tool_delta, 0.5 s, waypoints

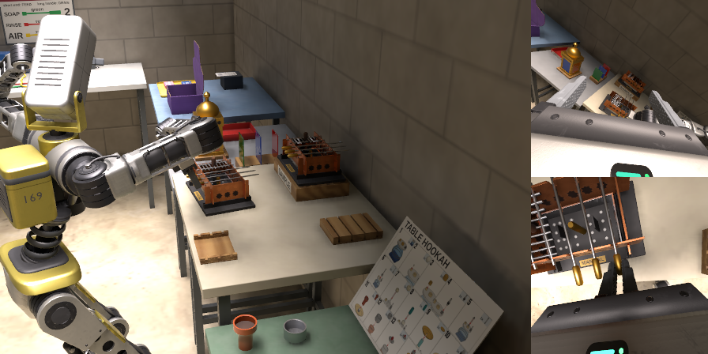R -226 771 1671, 35 93 14, 37 0 -93, 10. L -538 405 1764, 81 23 54, 58 -29 -76, 110. Base. Camera 1705, 0 41 91, 100 1 0

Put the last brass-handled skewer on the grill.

R499500501500500501514 L500500500 B500500500
